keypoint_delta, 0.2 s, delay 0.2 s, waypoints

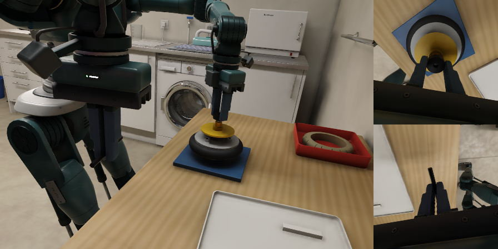R -100 178 322, -1 100 0, -98 -1 20, 6. L 102 234 651, -1 100 -1, 44 0 -90, 30. Base. Camera 371, 2 38 92, 100 -6 0

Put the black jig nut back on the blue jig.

R499499499494501502506501500 L500500501470499526531500472 B500500500
